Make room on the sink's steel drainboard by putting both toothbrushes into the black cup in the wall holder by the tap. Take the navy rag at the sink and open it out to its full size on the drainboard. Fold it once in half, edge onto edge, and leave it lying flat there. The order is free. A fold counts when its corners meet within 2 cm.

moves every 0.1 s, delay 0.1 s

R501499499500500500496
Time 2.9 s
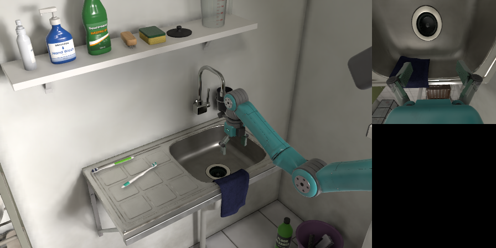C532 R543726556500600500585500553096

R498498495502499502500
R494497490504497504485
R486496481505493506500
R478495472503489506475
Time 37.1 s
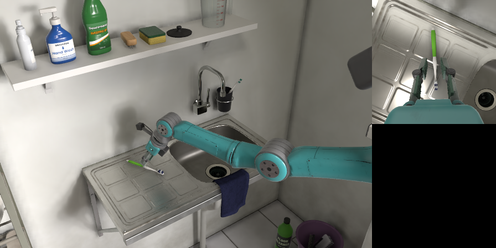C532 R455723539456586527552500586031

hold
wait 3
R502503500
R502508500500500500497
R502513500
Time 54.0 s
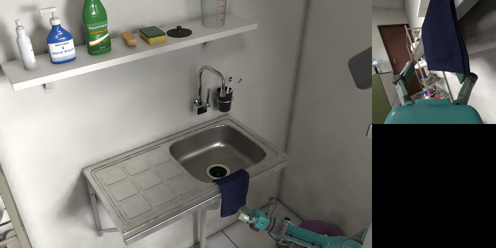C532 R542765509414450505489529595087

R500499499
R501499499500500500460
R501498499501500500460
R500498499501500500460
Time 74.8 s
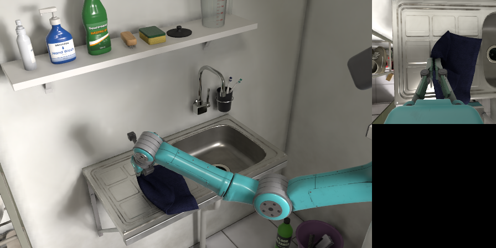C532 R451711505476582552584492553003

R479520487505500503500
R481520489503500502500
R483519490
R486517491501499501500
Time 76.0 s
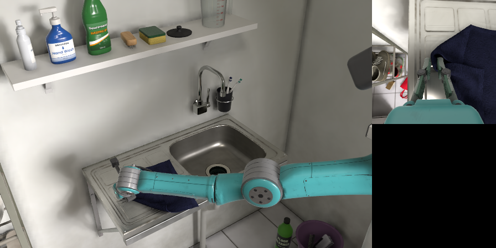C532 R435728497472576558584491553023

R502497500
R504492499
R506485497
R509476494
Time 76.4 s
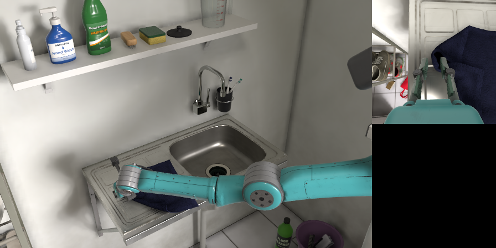C532 R436726497472576558584491553028

R511469492
R510473494
R506481496
R503490498
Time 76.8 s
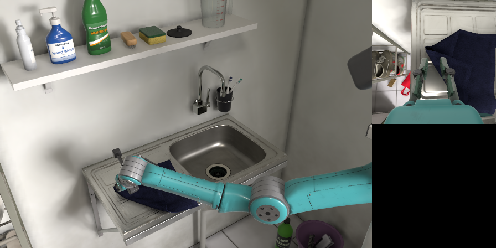C532 R439715494471576558584491553028

R502496499
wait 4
R501498499
hold
R501498499
hold
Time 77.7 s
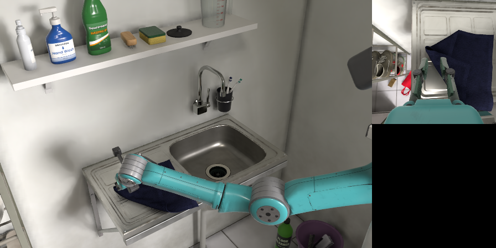C532 R439714494472576558584491553028

hold
R506496501499498498500
R512495504497496496503
R521493508494493493500
R529491510491489489504
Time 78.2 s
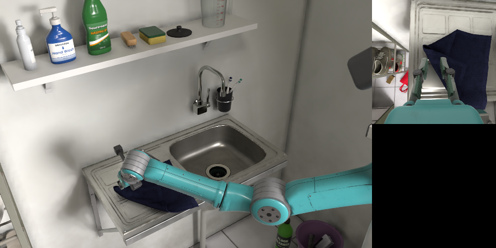C532 R443713495473579554581489557028

R537488514488485486500
R543487516485483485500
R545486518484481485500
R545485517484481487504
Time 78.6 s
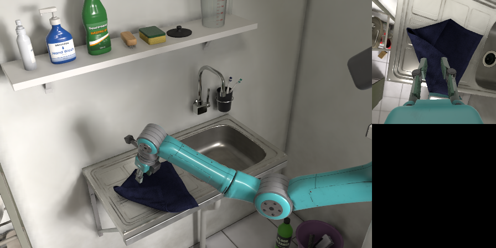C532 R459709500480592532564487576032

R540486515485483489500
R533489512487486491500
R524491509490490494500
R516494506494494497500
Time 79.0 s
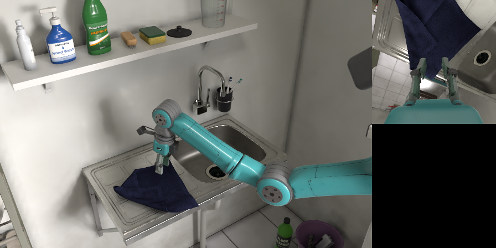C532 R474704506488599509542497591036

R508496502497497498500
hold
R501498500
hold
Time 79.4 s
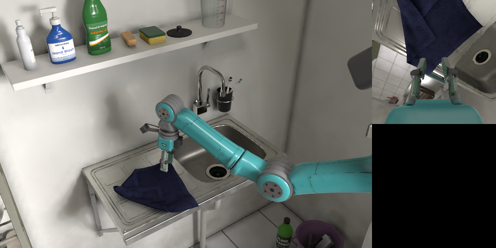C532 R477703507490599504538500592036

R501499500500500500503
R503505500
R505512501500501499508
R507523503499501497500
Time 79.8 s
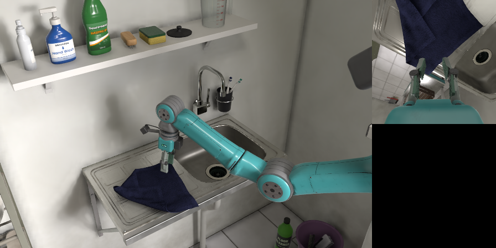C532 R478705507491600504538500592042

R509531504498500496506
R511536504498500495500
R510536503498500496500
R507531502499500497500
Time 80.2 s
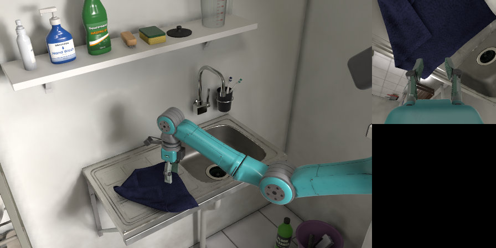C532 R481720509498600501539500592051

R505525501
R503518500500500499500
R502514500500500500503
R501508499
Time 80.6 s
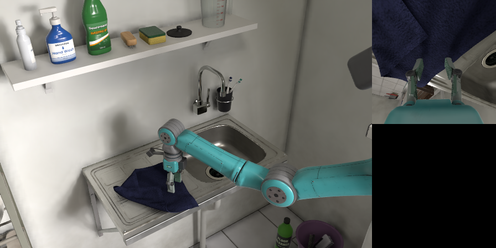C532 R483730510500600500539500592051

R501505499
R502501501500499500500
R504500504500497500500
R507500508500495500497
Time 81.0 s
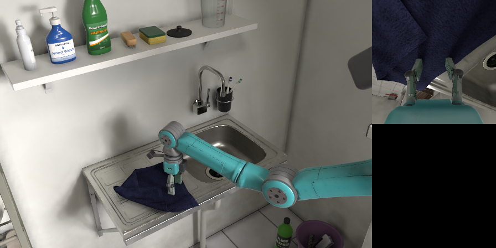C532 R483732510500600500538500593054

R510500511500494500500
R512500513500493500509
R512500514500492500500
R511500514500492500500
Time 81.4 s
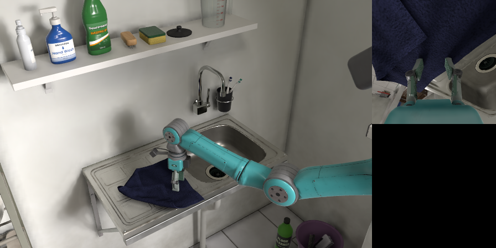C532 R487732515499600500529500596051

R511501512500493500500
R509501509500495500500
R506500506500497499500
R504496503
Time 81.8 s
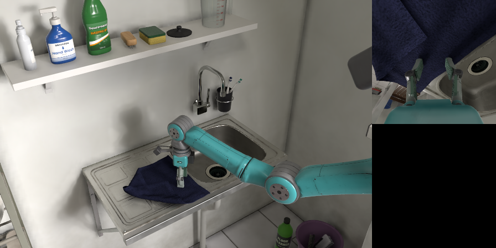C532 R490732520499600500520500598053

R502492501500500500497
R497485499
R492479498500503500491
R484479497500506500500
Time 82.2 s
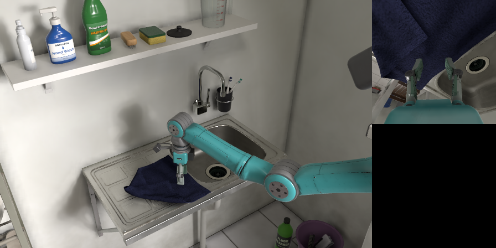C532 R489728520500600500520500598053

R477482496500508500486
R472484495500510500500
R472486496500510500500
R479490497501508501500
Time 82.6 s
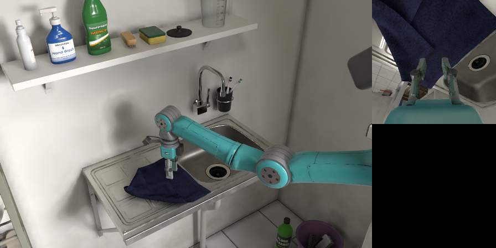C532 R479722519501600500533500594037

R488493497501505501500
R495497498
R499497500500501501497
hold
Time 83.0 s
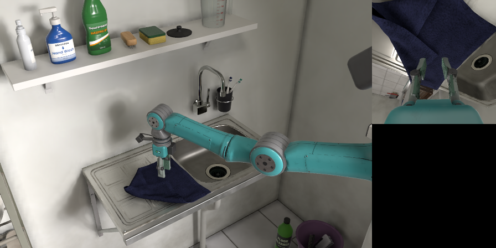C532 R473720518500600500539500592037

hold
hold
R502498499
hold
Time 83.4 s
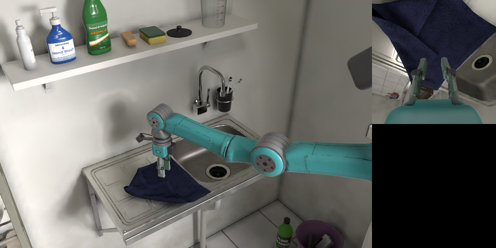C532 R473720518500600500539500592034

hold
hold
R502502499500499500500
R502507499500498500500
R503514498500498500500
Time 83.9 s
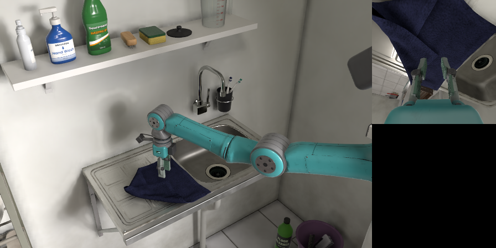C532 R474721518500600500538500592034

R504518498500497500500
R504519498500497500500
R503516499500498500500
R502511499
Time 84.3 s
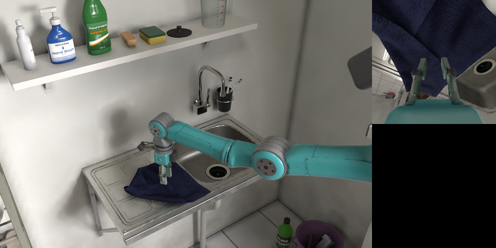C532 R474729517500600500535500594034

R501505499
R501501499
hold
hold
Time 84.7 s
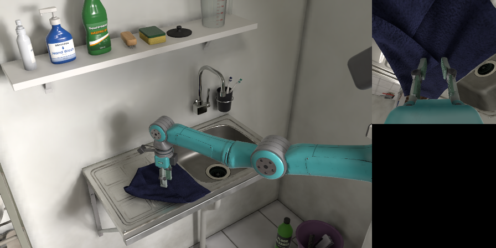C532 R474731517500600500534500594034

R502500499500500500492
hold
hold
hold
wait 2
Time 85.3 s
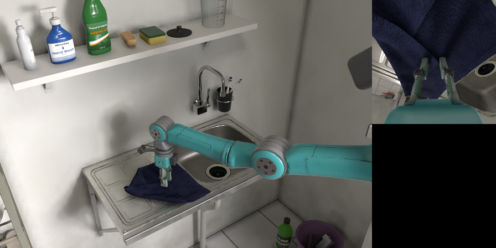C532 R474731517500600500534500594026

R501500499501500500492
R501500498
R501500496500500500491
R501500495
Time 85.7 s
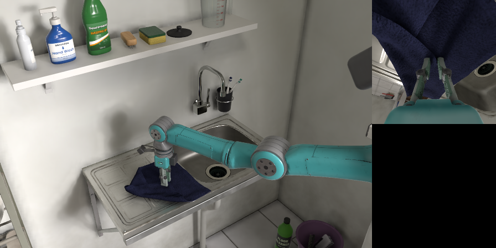C532 R474731517500600500534500594018

R500500495500500500495
R500500495500500500495
R500499495
R500499494
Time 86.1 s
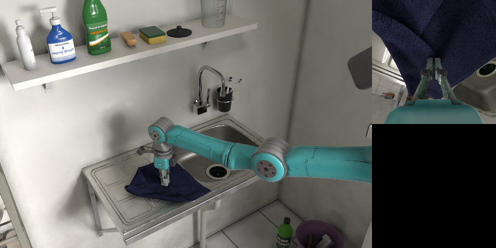C532 R474731515500600500534500594002

R500499494
hold
hold
R502499499
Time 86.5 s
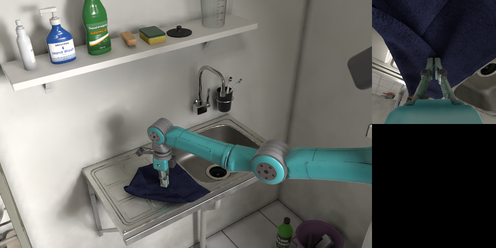C532 R473731514500600500534500594002

hold
hold
R501497498
R500494496501500500500
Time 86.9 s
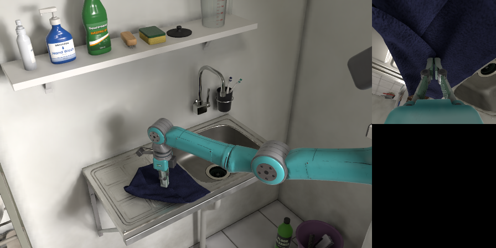C532 R473731514500600500534500594002

R499489493
R498484490502500499500
R497481486503500499500
R496479483504500499500
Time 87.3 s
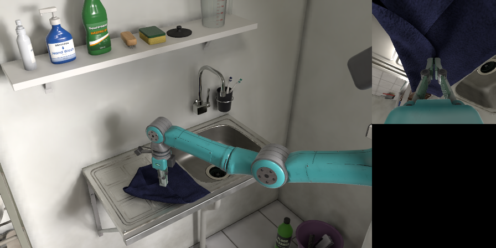C532 R472728511500600501534498594002

R495479479505500498500
R494479477506500497500
R493483474507500497500
R493486474508500498500
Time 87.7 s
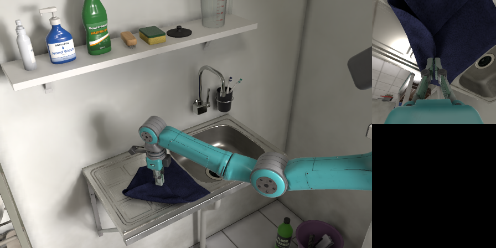C532 R469719502503600509534491594002

R494489476507500498500
R495491479506500498500
R497494485505500498500
R499496490504500498500
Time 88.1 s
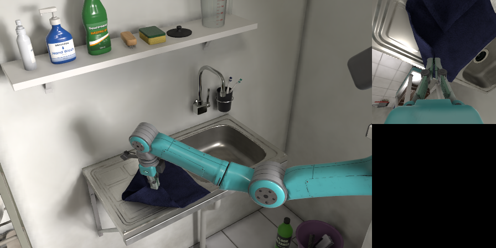C532 R466715492507598519534480592002

R500497496
hold
hold
hold
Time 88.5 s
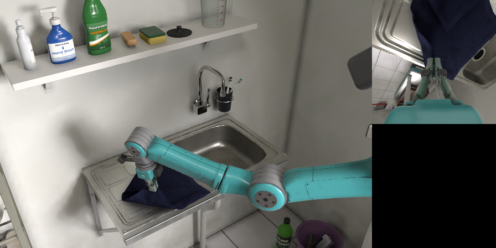C532 R465714490508597523533476591002

hold
R500499496502500500500
R499501491504500499500
R497504484507500498500
R495507479510500497500
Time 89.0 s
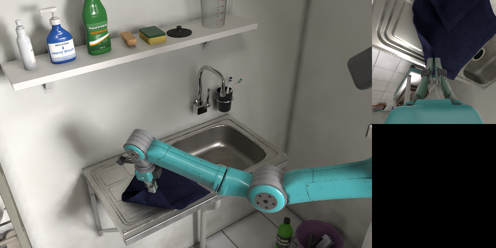C532 R465714488509596525533473591002

R494510475512499496500
R493512475512499496500
R494514476510500497500
R495514479508500498500
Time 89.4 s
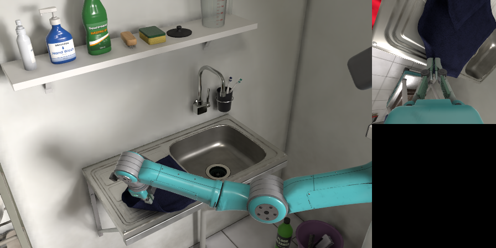C532 R461719478514590540530457585002

R496513483506500498500
R497511487504500499500
R499508492503500499500
R500506495501500500517
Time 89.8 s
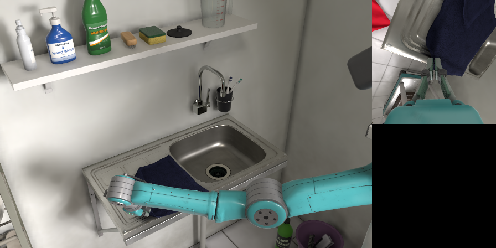C532 R459726471517586549529448581002

R501501497500500500500
hold
hold
hold
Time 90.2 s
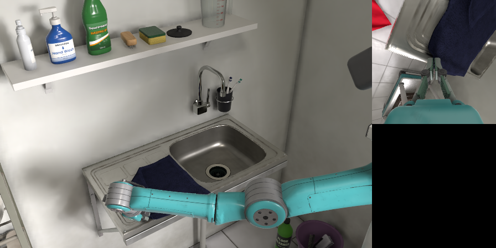C532 R458728469518585550528447580002

R501498500
hold
R501496498
R501494496
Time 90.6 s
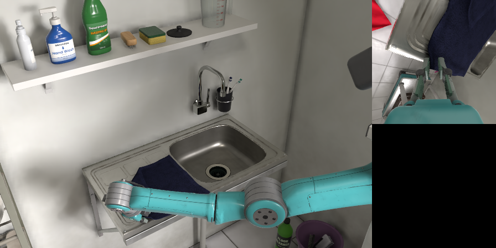C532 R458728469518585550529447580019

R499490494
R499486492
R499479491
R499474493
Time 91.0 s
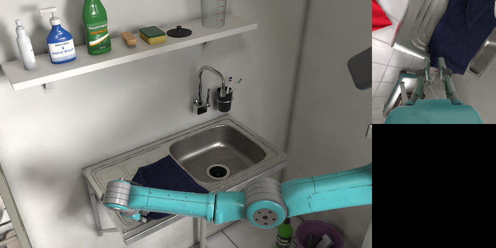C532 R457724467518585550529447580019

R500472496
R501474498
R502480499
R502487500
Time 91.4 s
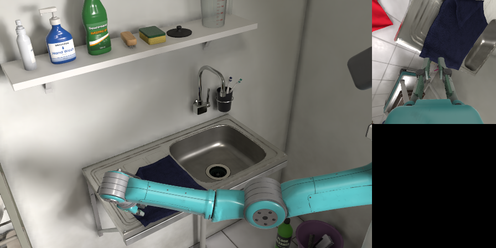C532 R457714465518585550529447580019

R501493500
hold
hold
hold
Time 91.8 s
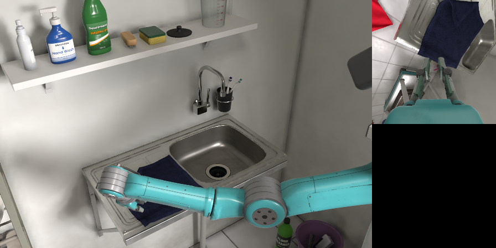C532 R457710465518585550528447580019

R502498505500503503500
R501498512500506507506
R500499523500510512500
R499499532499514517512
R498500541498517521500
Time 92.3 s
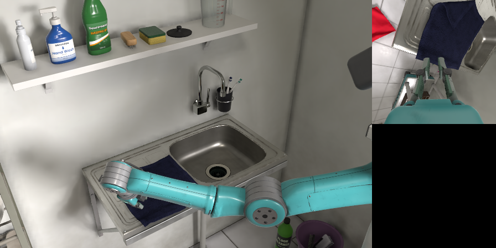C532 R456710470514586548541451577019

R497501546497520523513
R498505547497520522500
R498508546497518520500
R498510544497516517500
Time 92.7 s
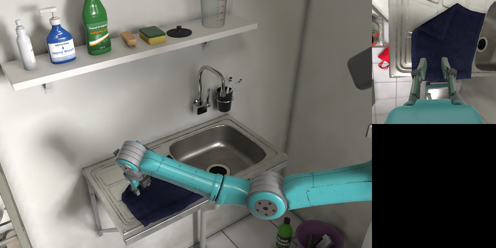C532 R455712490498590543574472562034

R498512541497514515500
R498512534497512512500
R499509528498509510500
R500505520499506507500
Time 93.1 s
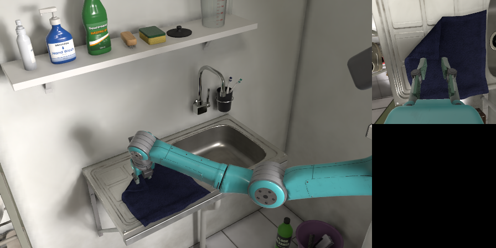C532 R454718507488590541590492544034

R501504512499504505500
R501501505
R501499501
hold
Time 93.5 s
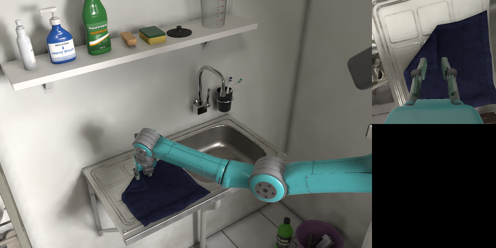C532 R454720514484590541593500537034

hold
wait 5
R501502498
R501506497
R501511496
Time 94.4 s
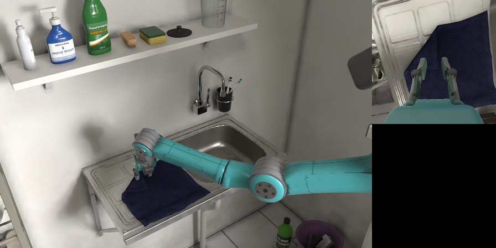C532 R454721514483590541593500538034

R501515497
R501516497
R501514497
R501509498
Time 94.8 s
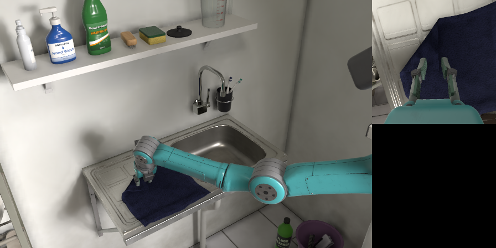C532 R454727512484590541593500538034

R501504500
R501500500
hold
R502499500500500500491
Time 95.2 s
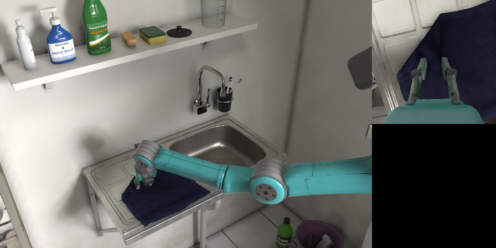C532 R453730512483590541593500538034

R501499500
hold
hold
hold
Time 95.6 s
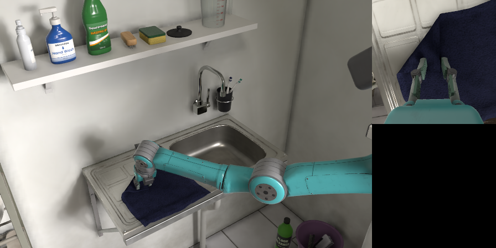C532 R453731512483590541593500538034

hold
hold
hold
R501499499500500500492
R500499499
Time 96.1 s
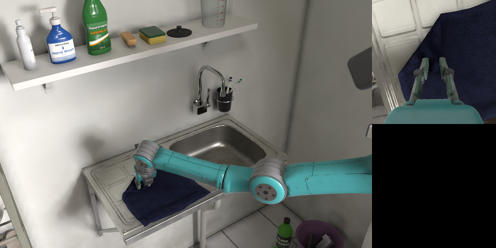C532 R453731512483590541593500538025

R499499498500500500491
R498499498
R498499498500500500495
R498499498500500500495
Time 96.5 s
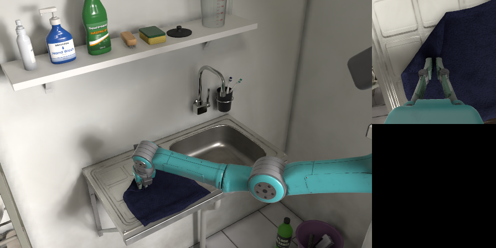C532 R452731511483590540593500538009

R497499498
R497498498
R498498497
R499499498
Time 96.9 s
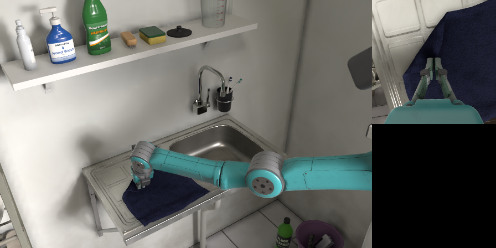C532 R450731511484590540593500538003

R500499499500500500490
hold
hold
R501496500500500501500
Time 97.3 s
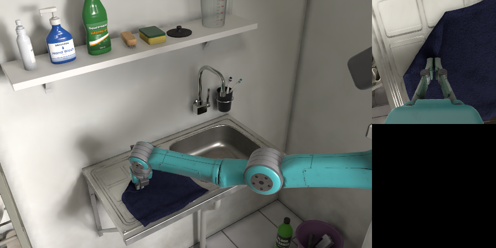C532 R450731510484590540593500538003

R499493500499501503500
R495487501497504506500
R492483502495507509500
R489481503493510514500
